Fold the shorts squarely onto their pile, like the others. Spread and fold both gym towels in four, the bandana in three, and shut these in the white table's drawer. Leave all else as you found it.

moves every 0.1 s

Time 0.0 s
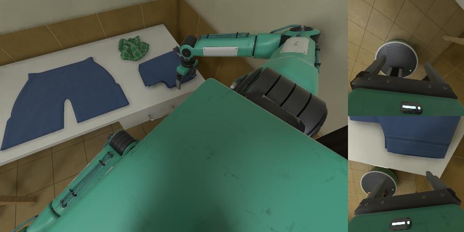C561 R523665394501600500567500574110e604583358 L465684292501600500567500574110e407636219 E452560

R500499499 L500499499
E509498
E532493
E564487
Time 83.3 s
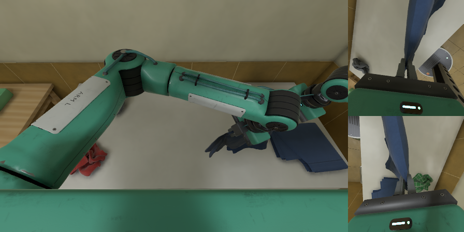C555 R605623336488596527463471588008e667562247 L557624316488595528538530412007e475569329 E500554

R498498498 L498498498
hold
hold
L499499498
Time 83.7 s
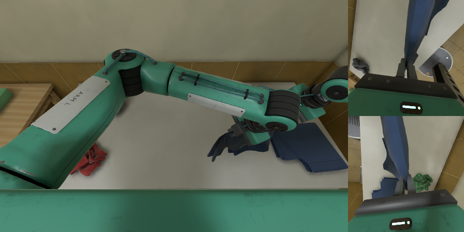C555 R605623336488596527463471588008e667562247 L557623315488595528538530412007e475569329 E500554

hold
hold
hold
hold
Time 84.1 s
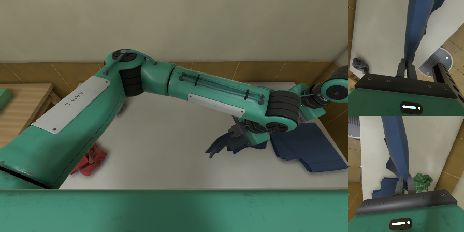C555 R605623336488596527463471588008e667562247 L557623315488595528538530412007e475569329 E500554

hold
B501498499
B502491495
B504481489
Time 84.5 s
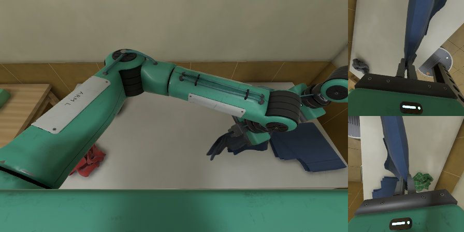C555 R606622336489596527462471588008e668562248 L558623315488595528538530412007e475569329 E500554

B506471483
B508463478
B510455474
B511449470
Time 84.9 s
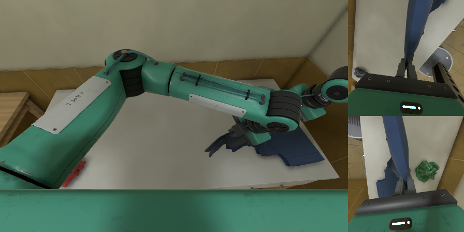C555 R606623336489596527463471588008e664562248 L558623315488595528538530412007e472569328 E500554

B511446468
B512444467
B512442466
B512443466
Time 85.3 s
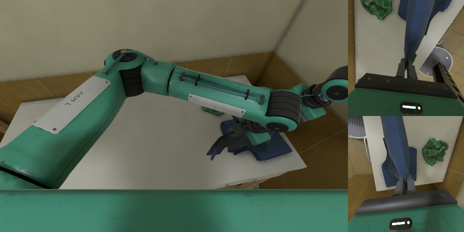C555 R605623336488596527463471588008e664562248 L557623315488595528538530412007e470569328 E500554

B511446468
B510451470
R497498498 B509457474
B508464479
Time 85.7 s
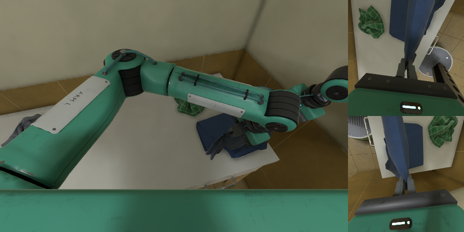C555 R604623336488596527463470588008e664562248 L556624315488595528538530412007e470569329 E500554

B506473485
B504483490
hold
hold
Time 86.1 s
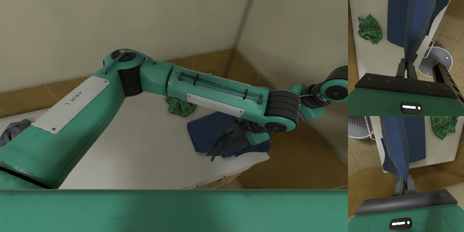C555 R604623336488596527463470588008e666562247 L556624315488595528538530412007e473569329 E500554

hold
hold
hold
hold
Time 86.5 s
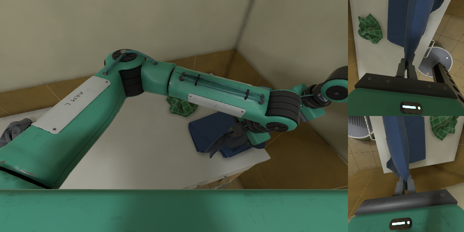C555 R605623336488596527463471588008e667562247 L557623315488595528538530413007e475569329 E500554

hold
hold
hold
E498500
